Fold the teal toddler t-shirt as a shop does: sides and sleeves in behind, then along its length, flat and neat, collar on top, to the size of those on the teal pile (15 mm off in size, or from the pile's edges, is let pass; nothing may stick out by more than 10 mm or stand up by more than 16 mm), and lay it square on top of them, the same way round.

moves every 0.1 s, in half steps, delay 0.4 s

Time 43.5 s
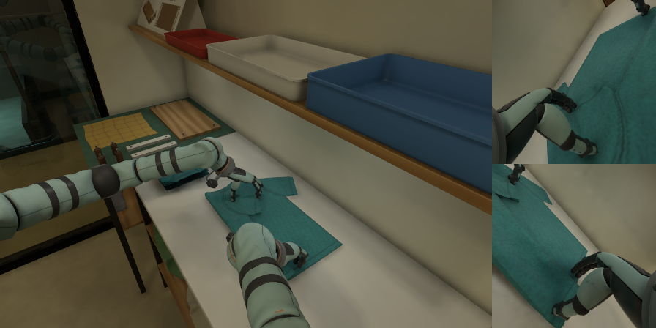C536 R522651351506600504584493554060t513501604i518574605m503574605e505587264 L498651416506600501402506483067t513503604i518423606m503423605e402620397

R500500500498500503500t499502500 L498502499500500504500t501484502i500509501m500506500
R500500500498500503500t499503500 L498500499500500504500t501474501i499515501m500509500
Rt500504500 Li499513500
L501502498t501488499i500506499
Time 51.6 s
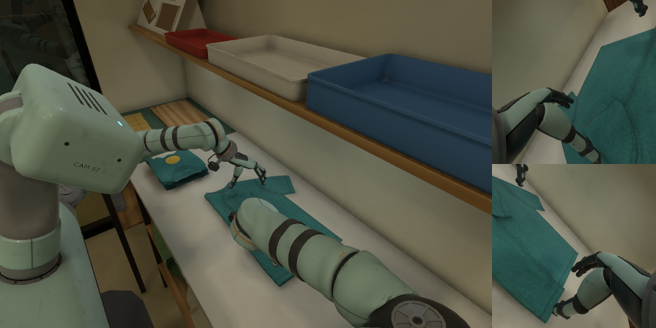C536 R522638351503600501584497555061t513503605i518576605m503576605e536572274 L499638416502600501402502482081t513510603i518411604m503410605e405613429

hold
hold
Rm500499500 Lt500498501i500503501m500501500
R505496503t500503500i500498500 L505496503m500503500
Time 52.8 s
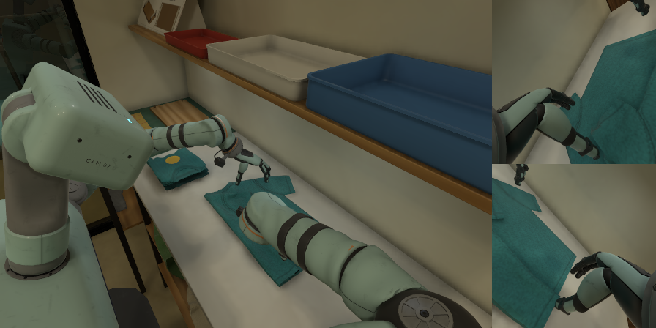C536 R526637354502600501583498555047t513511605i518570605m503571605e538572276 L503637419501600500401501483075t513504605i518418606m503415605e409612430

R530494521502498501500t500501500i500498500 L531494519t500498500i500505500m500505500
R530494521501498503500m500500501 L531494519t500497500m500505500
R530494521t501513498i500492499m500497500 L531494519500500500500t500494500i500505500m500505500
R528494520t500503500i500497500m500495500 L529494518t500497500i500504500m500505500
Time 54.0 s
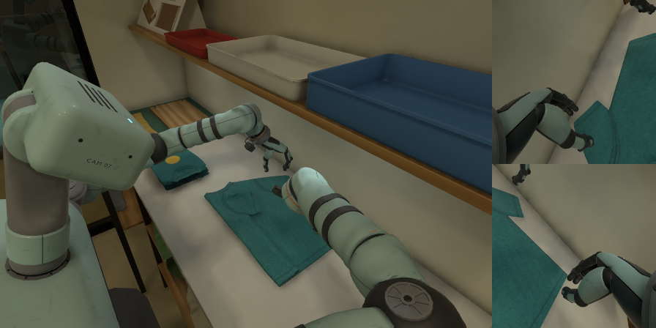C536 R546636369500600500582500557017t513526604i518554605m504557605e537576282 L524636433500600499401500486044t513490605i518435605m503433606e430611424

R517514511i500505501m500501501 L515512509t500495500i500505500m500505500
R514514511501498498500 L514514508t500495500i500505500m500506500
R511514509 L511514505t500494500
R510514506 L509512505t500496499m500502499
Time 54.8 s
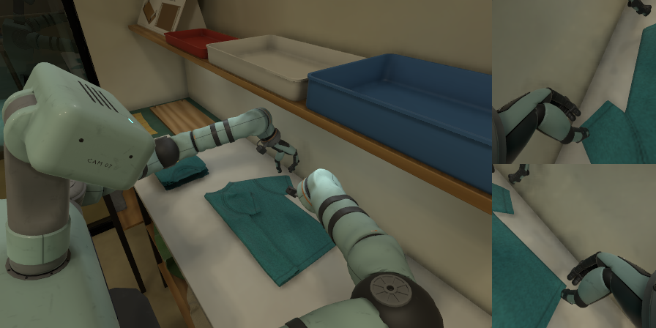C536 R554642375500600500581500559018t513525604i518555605m504555606e537582287 L531642438500600500401500487021t513478605i518446605m503445605e438612419

Lt500501500m500499500
R499498497
hold
hold
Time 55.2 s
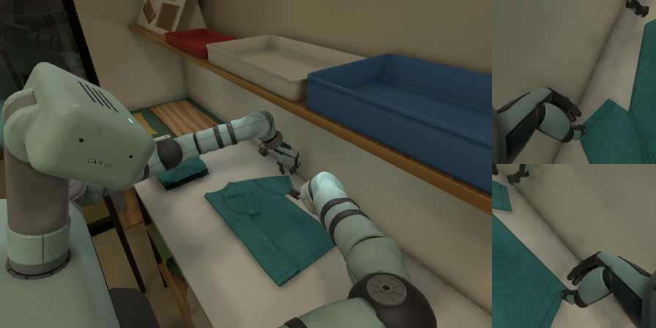C536 R555644376499600500580500560018t513525604i518555605m504555606e537584288 L533644439500600500401500488018t512476605i518446605m503446605e440612418

hold
R498500499501500498500 L498500499
R498506499503500495500 L497506498501500498500
R497512498503500495500 L497510498
R498514499503500495500 L497512498499502497500
R498514499503500495500 L498514496499502497500
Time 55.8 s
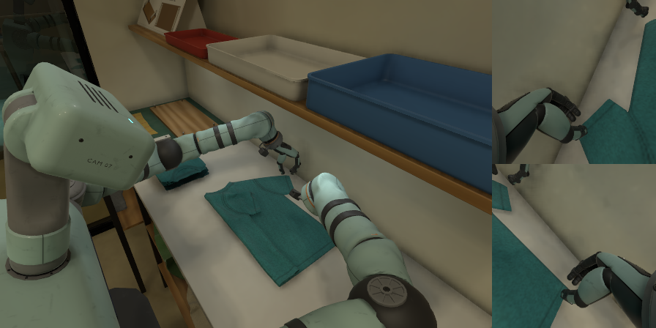C536 R556644376500600500580500560018t513525604i518555605m504555606e537584288 L533644439500600500401500488018t512476604i518445605m503446605e440613418

R498514499505500496500 L495514497
R499512497505500496500 L495512497501502498500
R499510497502500497500 L498510496
R499508497 L498508496
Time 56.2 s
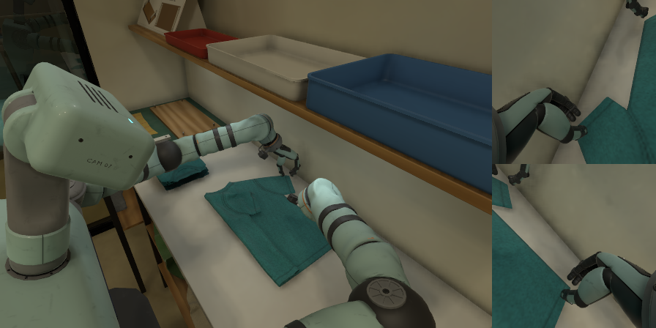C536 R555647376503600502580496560018t513525604i518555605m504555606e537585288 L533647439501600500401501489018t512476604i518445605m503446605e439614418

R499506497 L498506499
R498504499 L498502499
R498502499 L498500496
R499500497 L498500496
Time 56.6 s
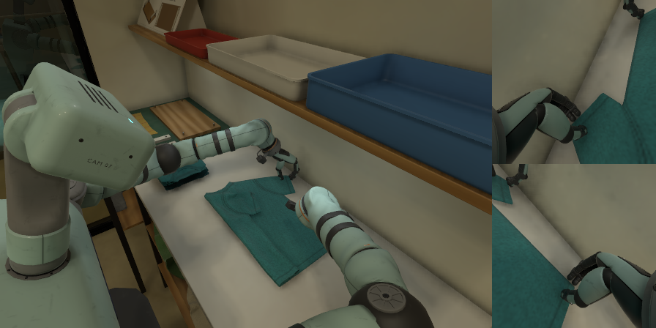C536 R556651376506600505580493559018t513525604i518555605m504555606e538588287 L532651439502600500401502490018t512476604i518445605m503446605e438617418

R499500497
Rt500499501 L498500499
Rt500501500i500498500m500498499 Lt500499500i500502500m500502500
R497500498t501509498i500494499m500496499 L497500498t501491498i500505499m500503499
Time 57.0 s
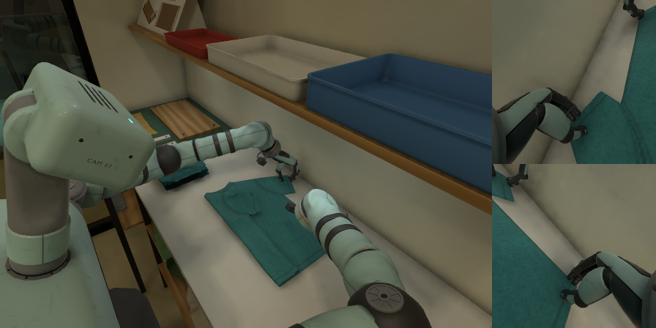C536 R556652376506600505580492559018t513525604i518555605m504555606e538588288 L532652439502600500401502490018t512476604i518445605m503446605e438617418

R495502497t502520493i500487496m500492497 L495500497t502480493i500512496m500506498
R496500495t504530486i499481492m500489496 L494500499t504470486i499519492m500510496
R496498495t504527485i499482491m500489495 L492498498t504473485i499518492m501510496
R496496495 L492496498m501508497
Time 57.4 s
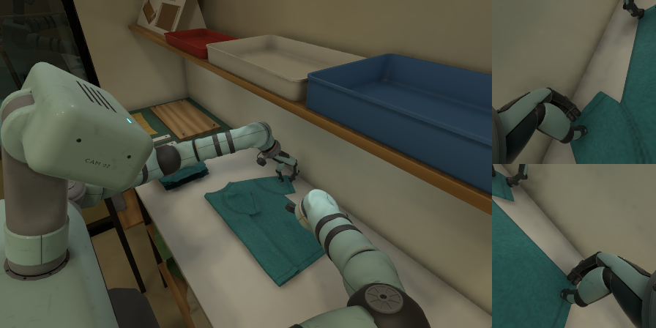C536 R555652376506600505580492559013t513527604i518553605m504553605e538589288 L532652439502600500401502490014t513474604i518447605m503447605e438617418

R496496495t504525486i500482491m501492497 L494498499t504478488i500518492
R495498497t504525485i500481491 L495498497t504478487i499518491m500508497
R495498497t504526485i500480490m501492497 L493498496t504477486i500519490m500509496
R496498495i500479490m500491496 L492498498t504476486i499520490m500510496
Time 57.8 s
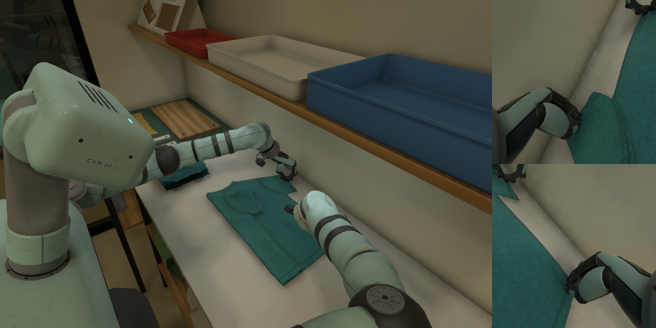C536 R555653376506600505580492559000t513536601i517548604m503547603e538589287 L531653439502600501401502490000t513461600i517453603m504452603e437618418

R496498495t504527484
Ri499478489m500491496 L497498498m500510496
Rm501491496 Lt504475485i498520490m500511496
Rt504528483 Lt504475484m500511495
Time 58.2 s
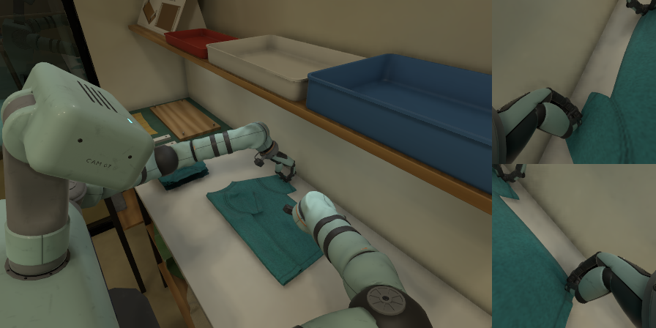C536 R554652375506600505580492559000t513537602i517548604m504546603e538588287 L530652439502600500401502490000t513461601i517454604m504453603e436618419

Rt504522486i498484491m501492496 Lt504474484m500511495
Ri498485492m501491495 Li498520489
Lm501511495
Rt506517489m502492496 Lt505473483
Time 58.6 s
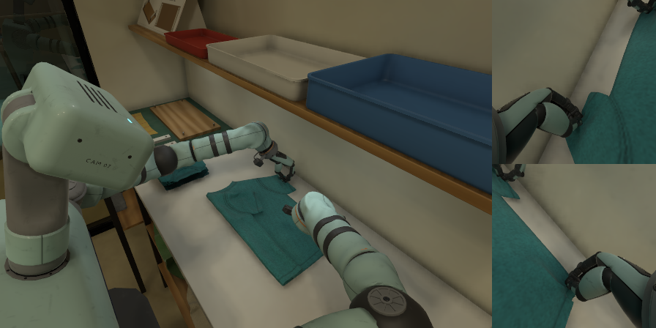C536 R554653375506600505580492559000t512543599i518541602m503544603e538588287 L530652439502600500401502490000t513461602i518455604m504454604e435618419

Li498521489
Rt501490507i500505504m500499502
hold
Rt501491506i500505504m499497501 Lm500511494
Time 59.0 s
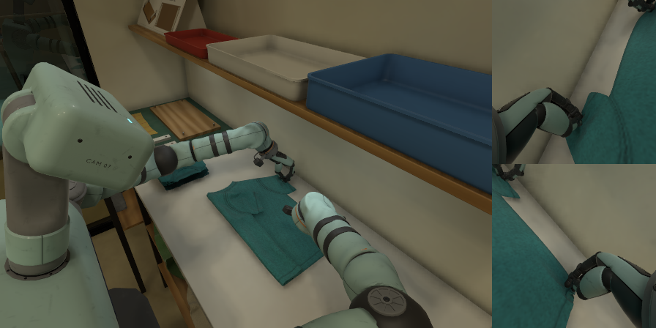C536 R554653375506600505580492559000t511547598i517538601m502542603e538588287 L530652439502600500401502490000t513461602i518455604m503454604e435618419

Rt502494504i500501502m501495500 Lt505472482i498521488
Ri500497500 Lm501511494
Ri500496499 Lt506479487i499515491m502507497
Rt502506498i498491497m501494497 Lt506483489
